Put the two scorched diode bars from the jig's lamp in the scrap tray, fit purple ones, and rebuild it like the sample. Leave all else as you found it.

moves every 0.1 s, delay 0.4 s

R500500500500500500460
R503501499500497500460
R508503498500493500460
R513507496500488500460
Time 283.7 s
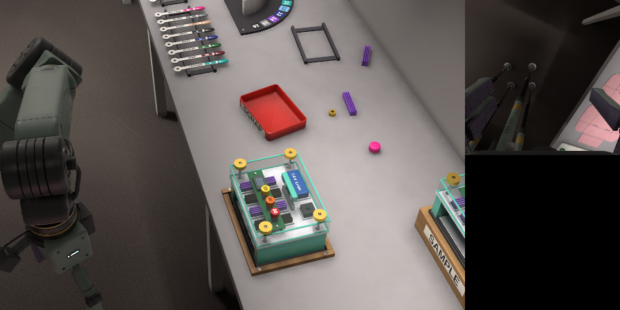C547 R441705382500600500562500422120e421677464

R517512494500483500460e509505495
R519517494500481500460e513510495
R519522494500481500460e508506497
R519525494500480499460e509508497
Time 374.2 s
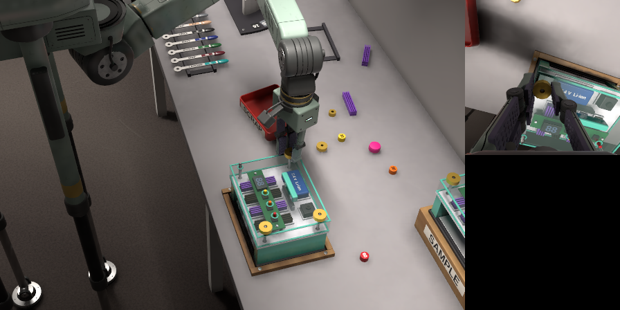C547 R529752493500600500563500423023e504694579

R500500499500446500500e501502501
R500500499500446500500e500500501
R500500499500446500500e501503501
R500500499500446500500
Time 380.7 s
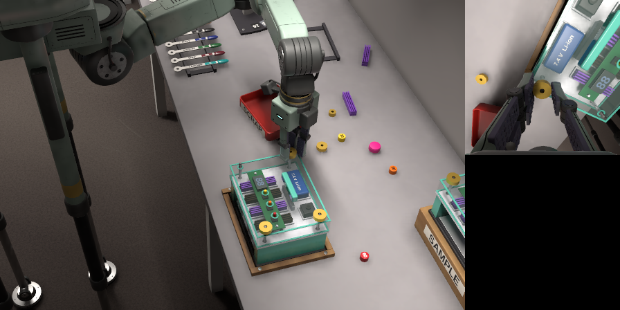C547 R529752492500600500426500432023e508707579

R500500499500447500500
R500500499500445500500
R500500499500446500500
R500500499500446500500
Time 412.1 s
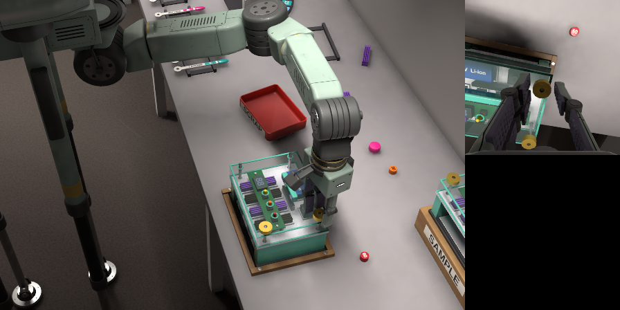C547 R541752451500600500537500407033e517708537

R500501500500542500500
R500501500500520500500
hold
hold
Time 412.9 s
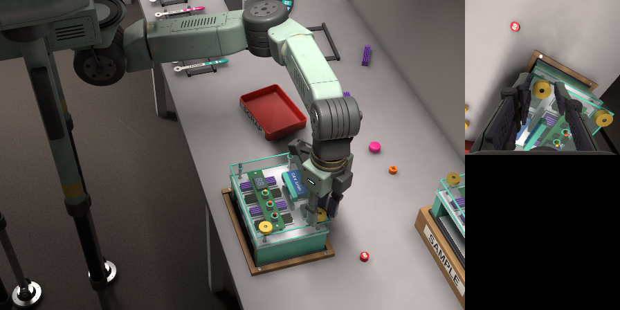C547 R540752451500600500428500430033e517708537

hold
hold
hold
R500500499500500500490
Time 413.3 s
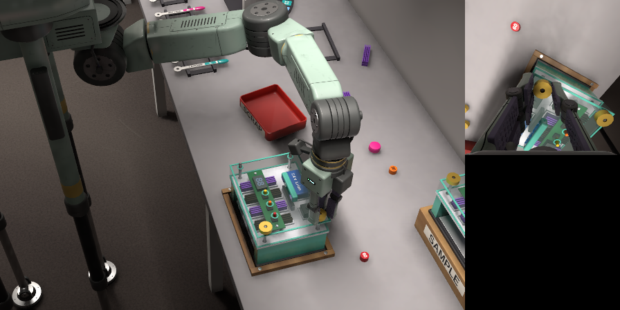C547 R541752452500600500428500431024e517708537

R500499499500488500500
R500499499500467500500
R500499499500452500500
R500499499500447500500
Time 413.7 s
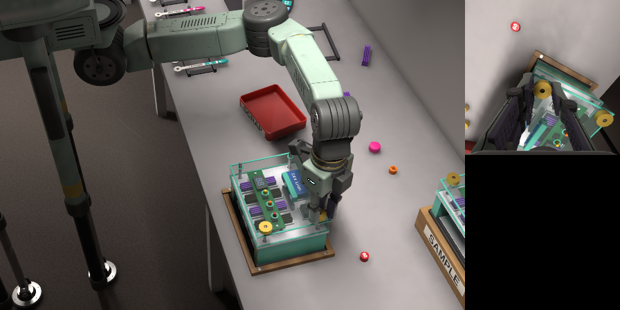C547 R541752452500600500428500430023e517708537

R500499499500446500500
R500499499500445500500
R500499499500444500500
R500499499500446500500
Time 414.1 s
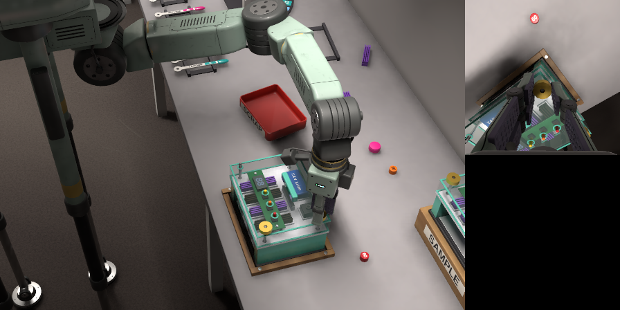C547 R541752452500600500471500404023e517707537

R500499499500446500500
R500499499500446500500
R500499499500446500500
R500499499500446500500
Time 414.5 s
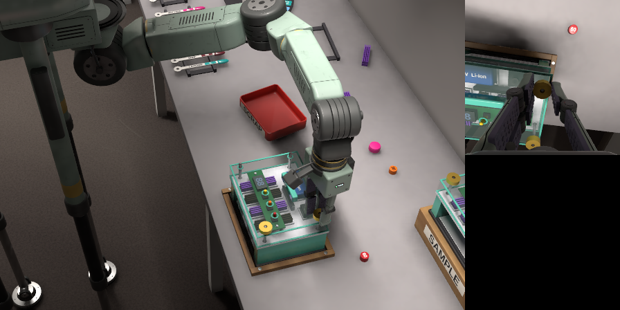C547 R541752452500600500549500413023e516704537

R500499500500445500500
R500499500500446500500
R500499500500445500500
R500499500500445500500
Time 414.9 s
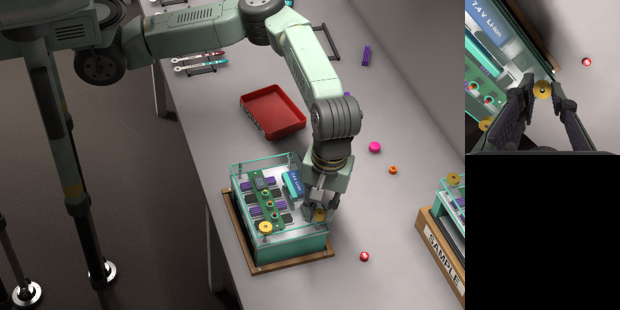C547 R541752452500600500597500474023e515701538

R500499500500445500500
R500499500500445500500
R500499500500446500500e498494499
R500499500500446500500e501503500
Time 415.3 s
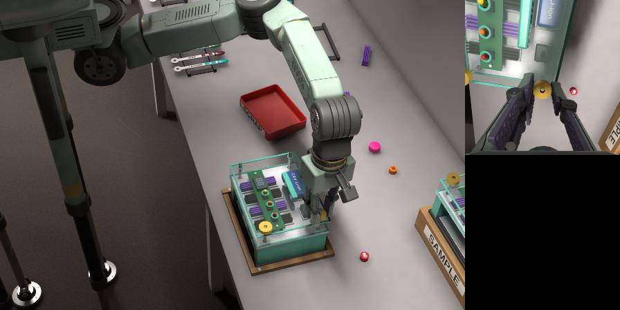C547 R541752452500600500586500551023e514697538

R500499500500447500500
R500499500500445500500e499497499
R500499500500445500500e501502500
R500499500500446500500e501503500
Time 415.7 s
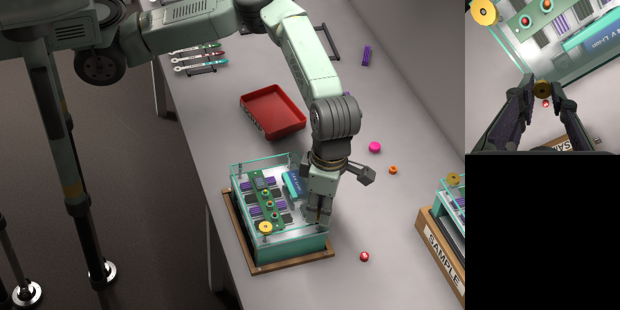C547 R540752452500600500523500597023e513693538

R500499500500445500500
R500499500500446500500
R500500500500458500500
R500500500500478500500
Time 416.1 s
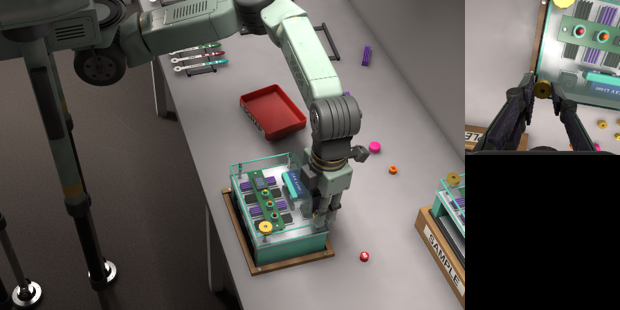C547 R540752452500600500455500589023e513694538

hold
hold
R500500500500501500510
hold
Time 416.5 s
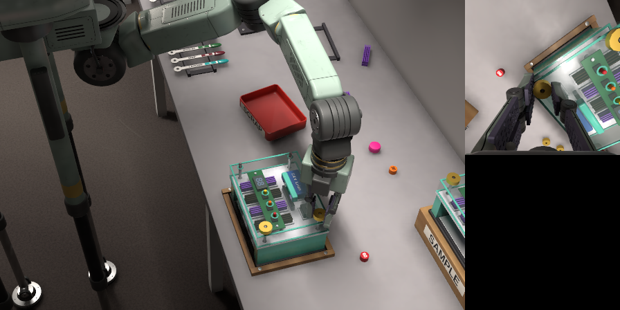C547 R540752452500600500405500532023e512691537

R500500500500500500500
hold
R500500500500504500500
R500500500500522500500
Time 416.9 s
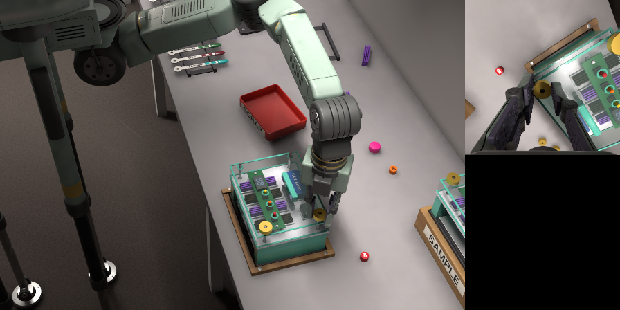C547 R540752452500600500405500531027e512691537

R500500500500542500500
R500500500500551500500
R500500501500554500500
R500500501500555500500
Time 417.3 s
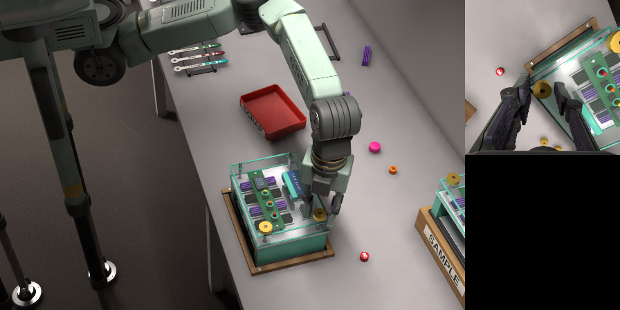C547 R540752451500600500407500537033e512691537

R501500500500553500500
R500500500500554500500
R500500499500554500500
R500500500500554500500
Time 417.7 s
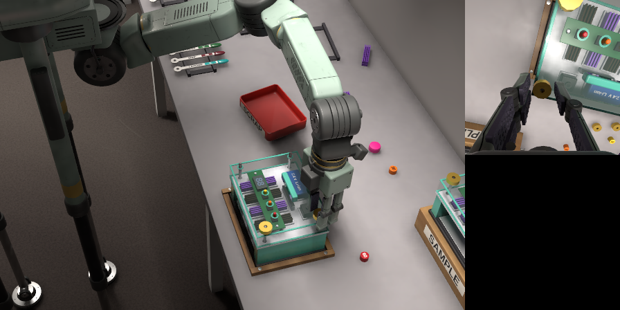C547 R540752452500600500458500591033e513695538

R501500500500554500500
R501500500500555500500
R500500500500555500500
R500500499500553500500
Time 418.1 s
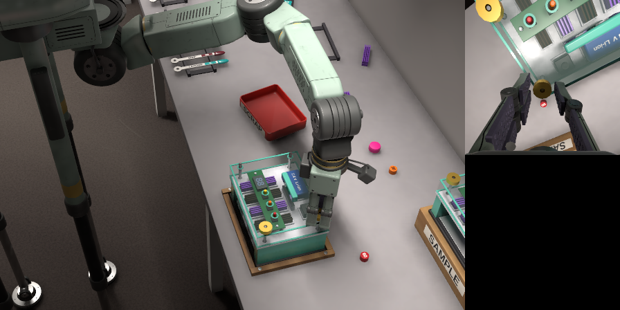C547 R541752452500600500535500594033e515699538

R500501499500554500500
R500500500500553500500
R500500500500553500500
R500500499500554500500
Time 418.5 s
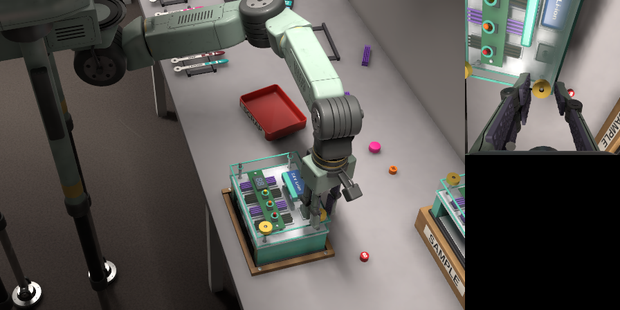C547 R541752452500600500592500539033e516702538

R500500499500555500500
R500500500500554500500
R500500500500553500500
R499500500500553500500
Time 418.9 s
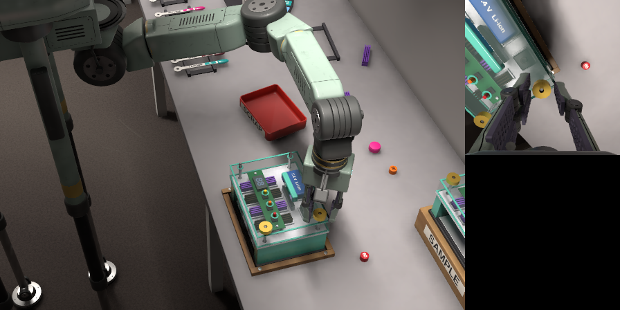C547 R541752451500600500593500462033e516705537

R499500500500554500500
R500500500500554500500e500499500
R500500500500554500500e499495501
R500500500500554500500
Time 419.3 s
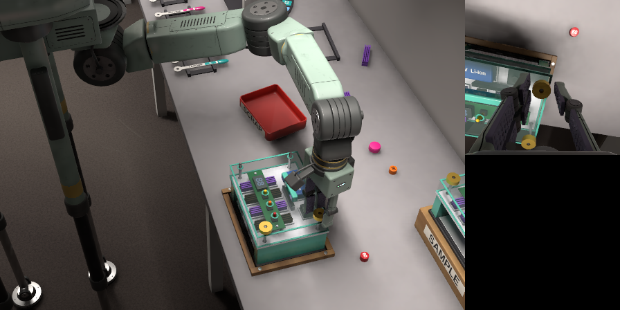C547 R541752451500600500537500407033e517707537

R500500500500549500500
R500500500500532500500
R500500500500513500500
hold
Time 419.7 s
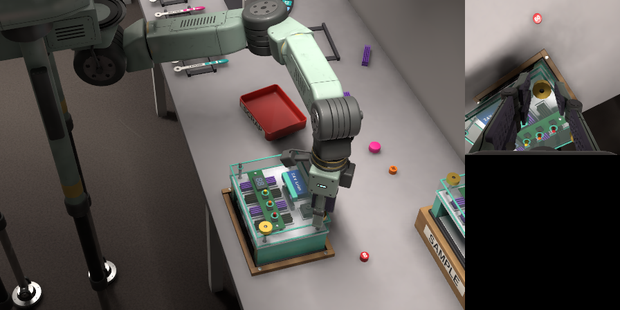C547 R541752451500600500459500409033e517707537

R500500500500500500484
hold
hold
hold
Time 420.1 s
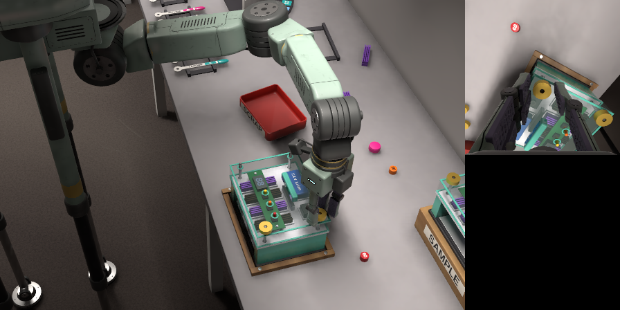C547 R541752451500600500428500431033e517708537

hold
hold
hold
R500500500500500500490
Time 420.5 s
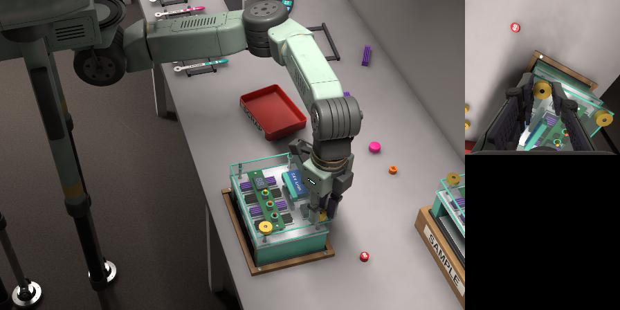C547 R541752451500600500428500431025e517708537

R500500500500496500500
R500500500500478500500
R500500500500458500500
R501500500500448500500
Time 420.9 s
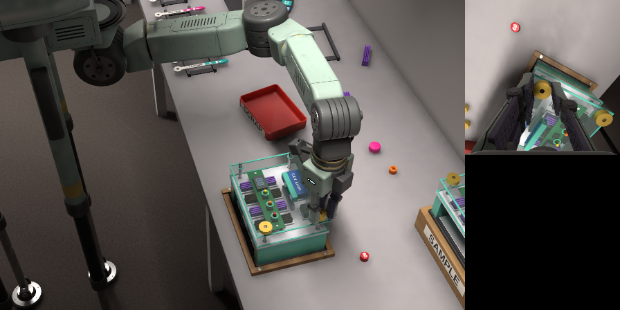C547 R541752451500600500428500431024e517708537

R501500500500446500500
R500500500500446500500
R500500500500447500500
R500500500500445500500
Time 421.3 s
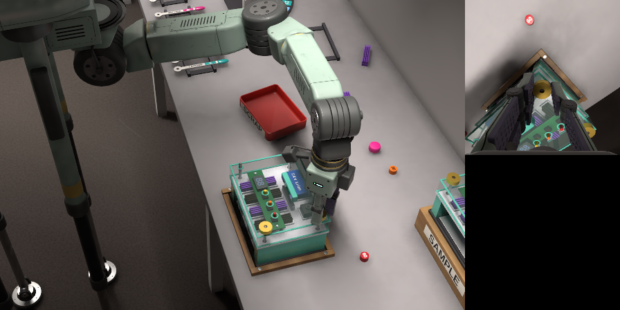C547 R541752451500600500462500408023e517707537

R501500500500445500500
R501500500500445500500
R501500500500447500500
R501500500500447500500
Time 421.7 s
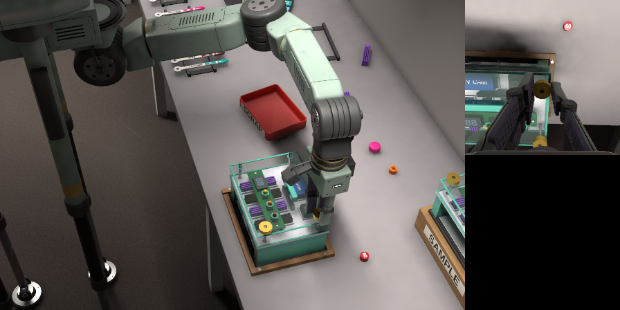C547 R541752451500600500539500408023e516704537

R501500500500445500500
R501500500500445500500
R501500500500445500500
R501500500500446500500
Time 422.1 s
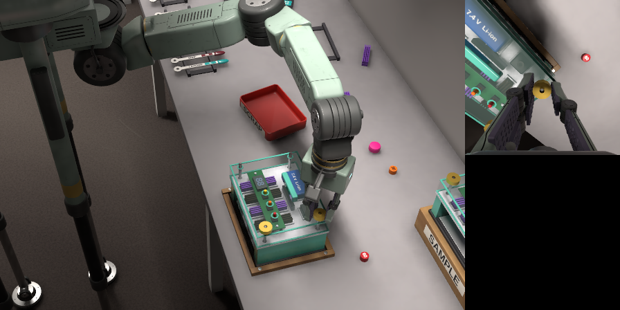C547 R541752452500600500593500464023e515701538

R501500500500445500500
R501500500500445499500
R501500499500446499500
R501500499500446500500e500500500
